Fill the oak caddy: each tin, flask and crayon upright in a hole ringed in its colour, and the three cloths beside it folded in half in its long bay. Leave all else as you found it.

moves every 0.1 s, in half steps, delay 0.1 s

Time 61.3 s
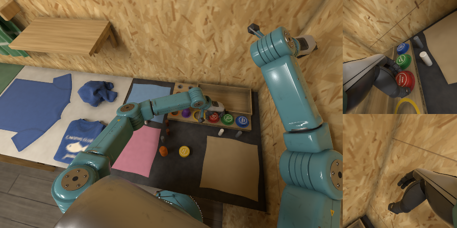C561 R590595355525587542593466516057t515510624i521583626m504583626e573593267 L547686349502600500403502477045t515484624i521425625m504424625e453636325

hold
Lt500488499i499508499m500505499
Lt500496500i500503500m500502500
Lt500501500i500499500m500499500
Lt500501500i500499500
Lt500502500i500498500m500498500
Lt500502500i500498500m500497500
Lt500504500i500496500m500496500
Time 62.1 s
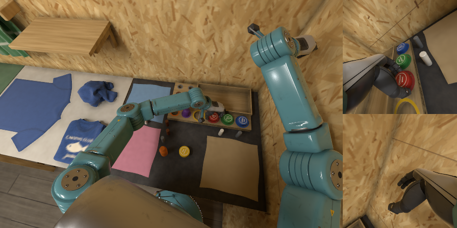C561 R590595355525587542593466516057t515510624i521583626m504583626e573593267 L547686349502600500403501477050t515487624i522422625m504422625e453636325

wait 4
Lm500499500
Lt500499500
Li500499500m500499500
hold
hold
L500490500
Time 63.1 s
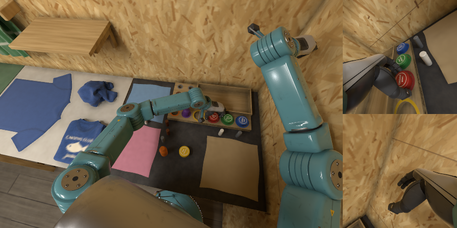C561 R590595355525587542593466516057t515510624i521583626m504583626e573593267 L547686349502600500403502477056t515489624i522418625m504418625e453636325

L500476500
L500460500e498476511
L498450499
L488446485
